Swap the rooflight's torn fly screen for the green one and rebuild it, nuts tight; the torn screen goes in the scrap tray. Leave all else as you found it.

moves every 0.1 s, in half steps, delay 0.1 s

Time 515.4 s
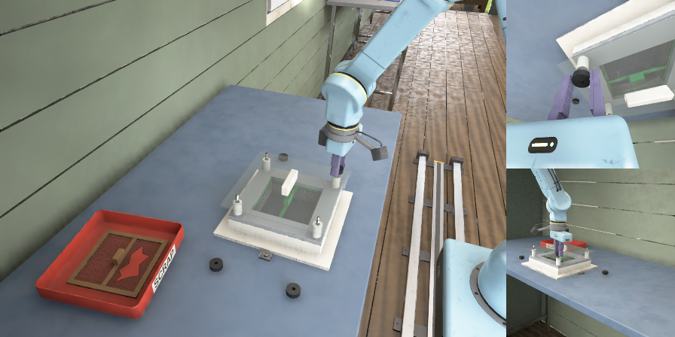C536 R544627418500600500437500422026e583511388

R493502516502618499500
R495502516501618497500
R498502517500618500500
R502502515502618499500
R503502514501618497500
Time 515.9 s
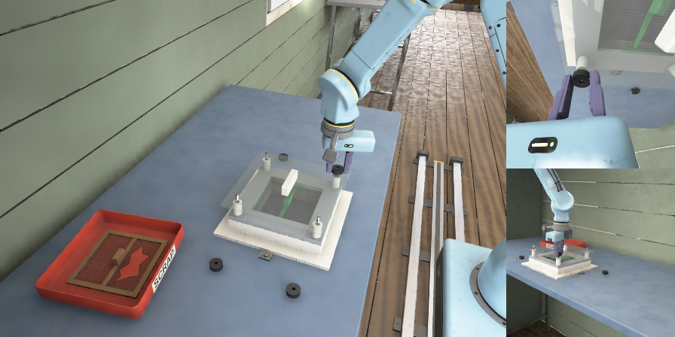C536 R543627421500600500402500519026e576511383

R507502512501618497500
R508502509501616497500
R511502507499618498500e476506482
R511502503500618500500e477506481
R510502501500614500510e474508478
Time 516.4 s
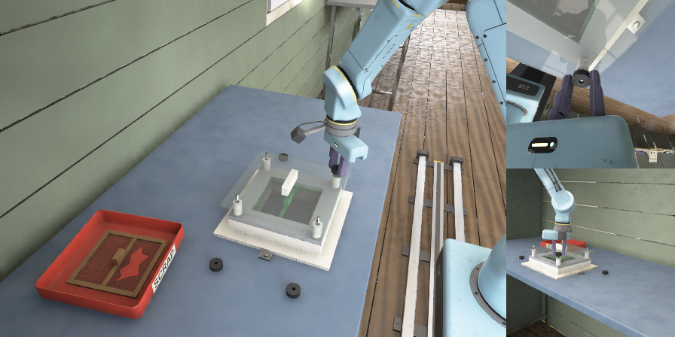C536 R545627424500600500471500596026e569513377

R506502503499574498509e481506488
R502500508499522498500
R495498507500460500500
R488500502501410502500
R485500497501388502500
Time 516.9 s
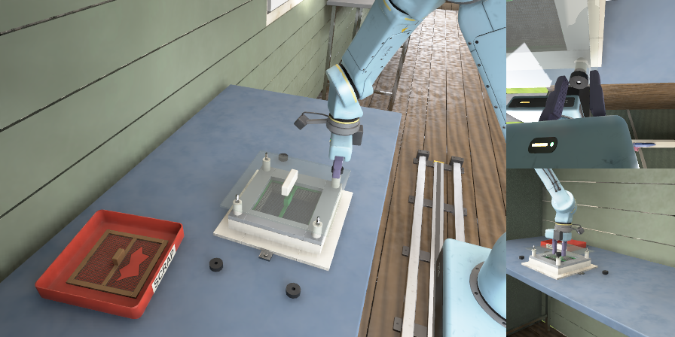C536 R546627425500600500513500599035e566514376

R484500495500382500500
R486500492500380500500
R487500489498382501500
R492498486498382501500
R494500485500382500500
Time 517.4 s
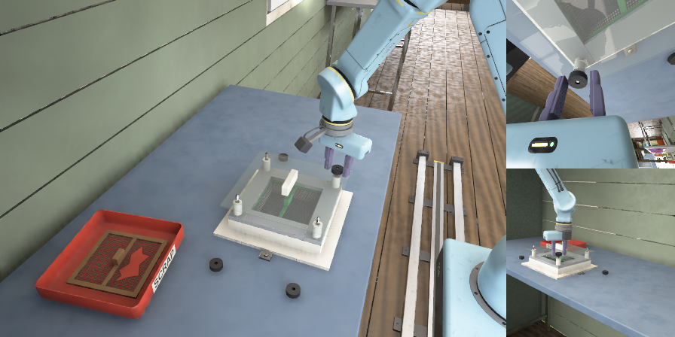C536 R543627423500600500418500557035e573512381

R497500483500384500500
R502500483500382500500
R507500484500382500500
R508500486498382501500
R511500487498384501500
